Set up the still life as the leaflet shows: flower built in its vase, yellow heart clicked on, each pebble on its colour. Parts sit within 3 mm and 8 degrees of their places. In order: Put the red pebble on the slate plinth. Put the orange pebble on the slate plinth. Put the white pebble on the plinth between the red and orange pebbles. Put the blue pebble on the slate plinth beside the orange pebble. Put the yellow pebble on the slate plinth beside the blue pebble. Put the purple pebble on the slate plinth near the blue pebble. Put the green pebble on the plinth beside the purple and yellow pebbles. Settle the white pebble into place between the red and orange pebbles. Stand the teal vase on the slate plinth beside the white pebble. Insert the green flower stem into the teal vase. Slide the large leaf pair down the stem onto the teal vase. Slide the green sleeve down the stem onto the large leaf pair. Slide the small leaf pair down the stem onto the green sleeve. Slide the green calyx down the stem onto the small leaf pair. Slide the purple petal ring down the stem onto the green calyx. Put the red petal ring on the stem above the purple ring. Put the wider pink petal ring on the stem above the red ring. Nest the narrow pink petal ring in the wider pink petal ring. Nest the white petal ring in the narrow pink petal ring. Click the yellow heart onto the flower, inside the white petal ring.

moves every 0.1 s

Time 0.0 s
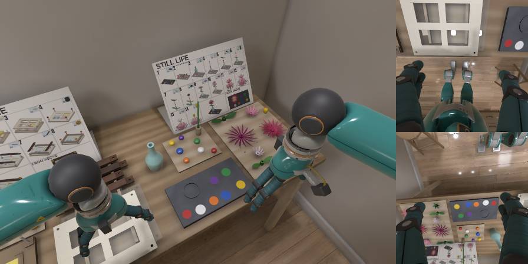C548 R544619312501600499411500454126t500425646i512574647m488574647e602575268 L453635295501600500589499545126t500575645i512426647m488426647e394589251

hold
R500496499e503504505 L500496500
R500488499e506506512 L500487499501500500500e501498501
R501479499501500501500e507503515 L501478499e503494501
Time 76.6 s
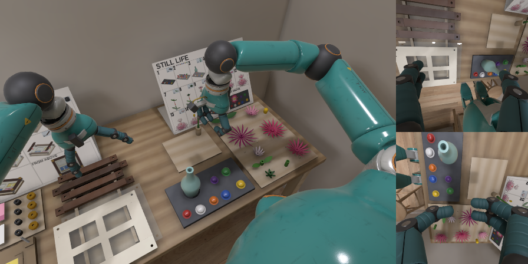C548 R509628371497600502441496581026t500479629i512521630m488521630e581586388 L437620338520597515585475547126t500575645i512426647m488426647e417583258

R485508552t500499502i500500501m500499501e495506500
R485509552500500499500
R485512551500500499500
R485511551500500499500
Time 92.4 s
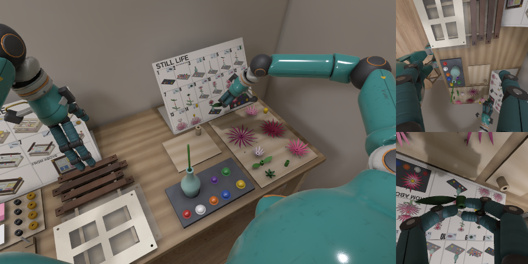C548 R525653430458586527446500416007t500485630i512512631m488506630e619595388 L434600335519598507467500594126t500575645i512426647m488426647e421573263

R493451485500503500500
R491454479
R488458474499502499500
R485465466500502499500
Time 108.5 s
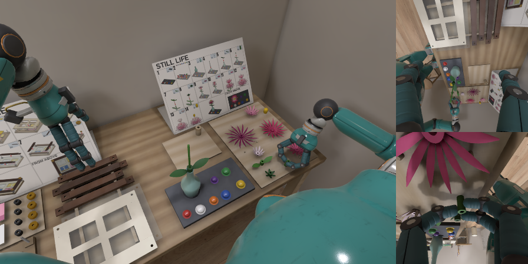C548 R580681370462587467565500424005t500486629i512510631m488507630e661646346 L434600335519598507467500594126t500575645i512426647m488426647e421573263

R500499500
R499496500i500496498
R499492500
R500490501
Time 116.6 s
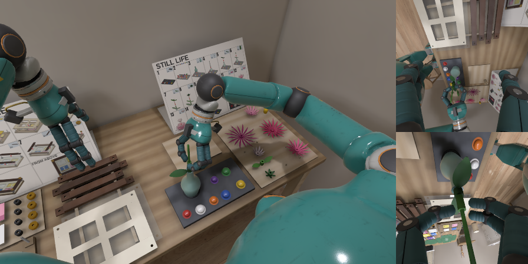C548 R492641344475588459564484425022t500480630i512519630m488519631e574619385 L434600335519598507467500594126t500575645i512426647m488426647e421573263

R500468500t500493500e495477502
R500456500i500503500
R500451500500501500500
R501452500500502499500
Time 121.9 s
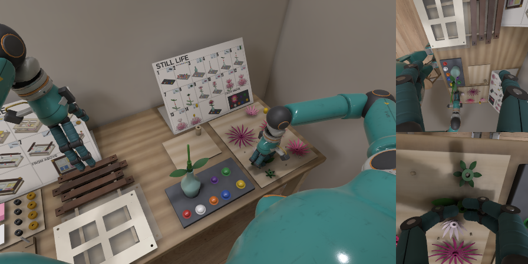C548 R559681373500600500418500443006t500486629i512509631m488509631e633619382 L434600335519598507467500594126t500575645i512426647m488426647e421573263

R500490500
R500492500
R500495500
hold
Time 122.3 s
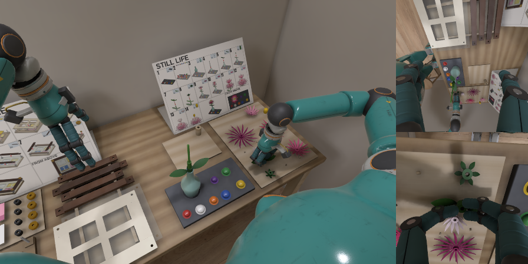C548 R559679373500600500418500443006t500486629i512508631m488509631e633618382 L434600335519598507467500594126t500575645i512426647m488426647e421573263

hold
hold
R499491500500499500500
R499481500
R498468500499498500500e499480504
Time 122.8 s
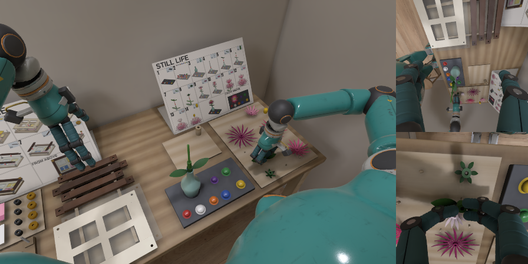C548 R559674373500600500418500442006t500486629i512508631m488509631e633616382 L434600335519598507467500594126t500575645i512426647m488426647e421573263

R497459499499497501500
R495451498499497501500
R492447497498497501500
R486446495498496501500
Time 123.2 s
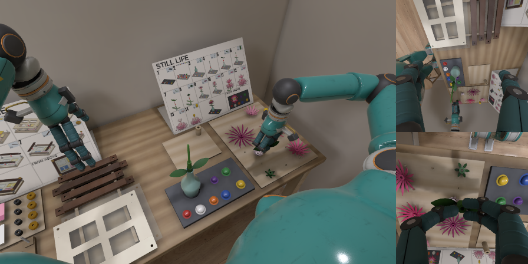C548 R557654372498600498421497439006t500486629i512508631m488509631e631605384 L434600335519598507467500594126t500575645i512426647m488426647e421573263

R481448493498496501500
R474453490498497501500e467482511
R467459487498497501500e461476510
R459468484498496501500e454476508
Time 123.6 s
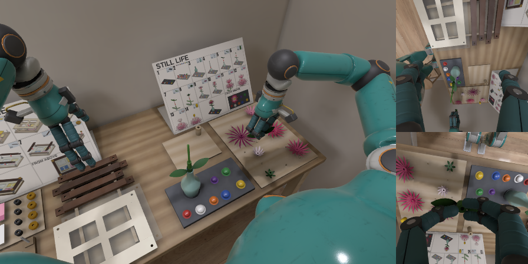C548 R546634368497600495425494435006t500486629i512508631m488509631e617596389 L434601335519598506467500594126t500575645i512426647m488426647e421573263

R454476483499496501500e450474504
R451482482499496501500e448479501
R450484481498497502500
R450484481498497502500
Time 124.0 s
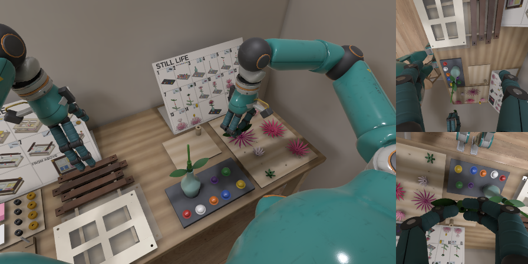C548 R525625361495600493428492431006t500486629i512508631m488509631e595588390 L434600335519598507467500594126t500575645i512426647m488426647e421573263

R451484481499496502500
R450484480499496502500t500502500i500497498
R451485481499497502500
R454488483499497502500
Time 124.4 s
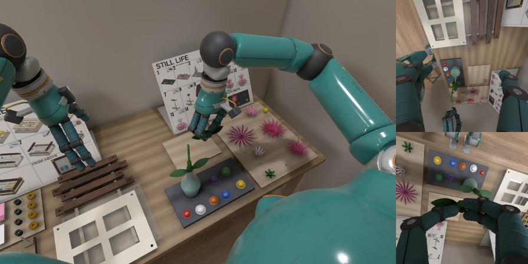C548 R503618353494599491432489427006t500486630i512508631m488509631e572584385 L434600335519598507467500594126t500575645i512426647m488426647e421573263

R460491485499497502500
R470496489499498502500
R481501493e487496492
R491502496500499501500e494498496
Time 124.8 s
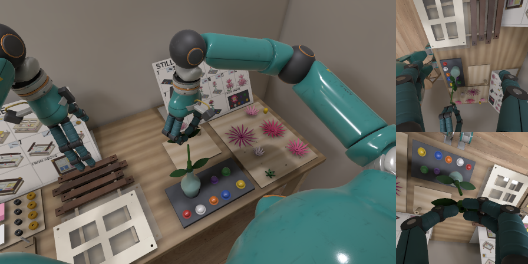C548 R490616348493599489435487425006t500486630i512508631m488509631e560582379 L433600335519598507467500594126t500575645i512426647m488426647e421573263

R497501499e498500499
hold
hold
hold
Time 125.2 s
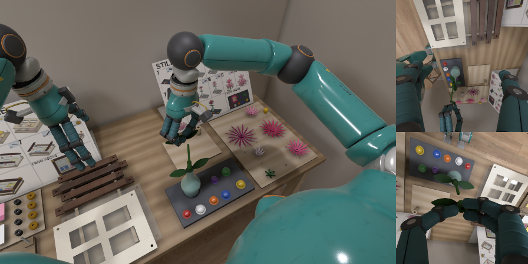C548 R489616348492599489436487425006t500486630i512508631m488509631e559582379 L434600335519598507467500594126t500575645i512426647m488426647e421573263

hold
hold
R505500497501501499500
R509500494502501499500
R509502494502500499500
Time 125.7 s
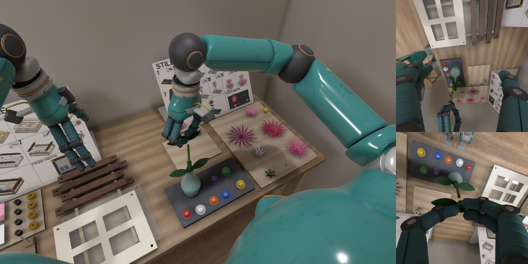C548 R491616346493599491435489425006t500486630i512508631m488509631e560582379 L434600335519598507467500594126t500575645i512426647m488426647e421573263

R507503496502500499500
R504503498
hold
hold
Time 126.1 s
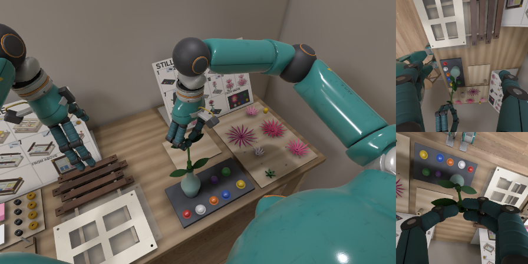C548 R493617345494600493435490425006t500486630i512508631m488509631e561582379 L434600335519598507467500594126t500575645i512426647m488426647e421573263

hold
hold
R500502500
R500503500
R500504500
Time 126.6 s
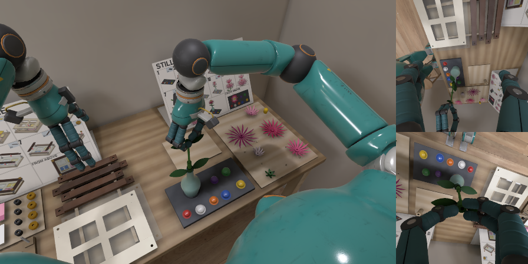C548 R493618345494600493435490425006t500486630i512508631m488509631e561582379 L434600335519598507467500594126t500575645i512426647m488426647e421573263

hold
hold
hold
R500509500
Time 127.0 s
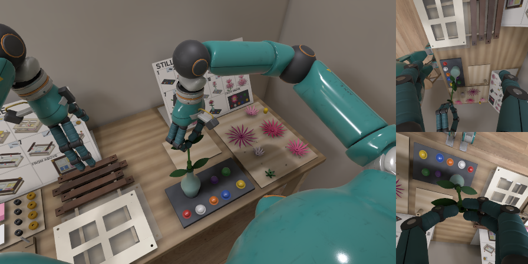C548 R493619345494600493435490425006t500486630i512508631m488509631e561582379 L434600335519598507467500594126t500575645i512426647m488426647e421573263

R500518500
R501524500
R500526500
R501528500
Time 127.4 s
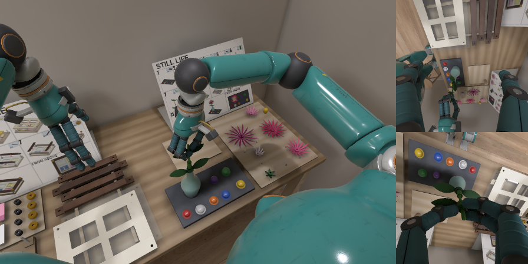C548 R493629345494600493435491425006t500486630i512508631m488509631e561588381 L434600335519598507467500594126t500575645i512426647m488426647e421573263

R500526500
R500520500
R500514500
R500507500
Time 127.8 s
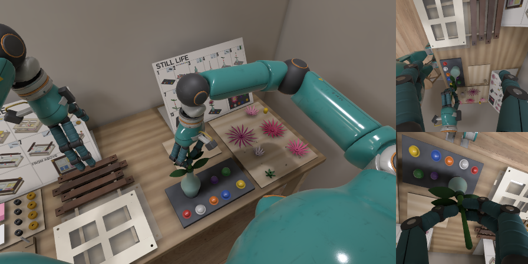C548 R493637345494600493435490425006t500486630i512508631m488509631e562593382 L434600335519598507467500594126t500575645i512426647m488426647e421573263

hold
hold
R500499500t500501500i500499499m500499499
R500498500t500500499i500499500m500499500
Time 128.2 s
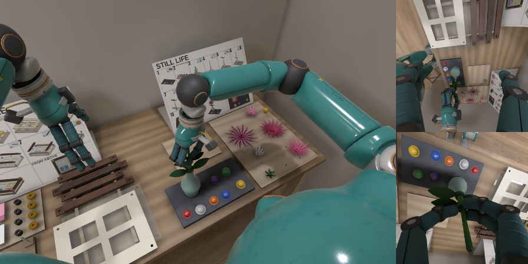C548 R493637345494600493435490425006t500486630i512508631m488509631e562594382 L434600335519598507467500594126t500575645i512426647m488426647e421573263

R500498500t500498500i500502500m500502500
Rt500497500i500503500m500503500
Rt500496500i500505500m500505500
Rt500495500i500509500m500508500
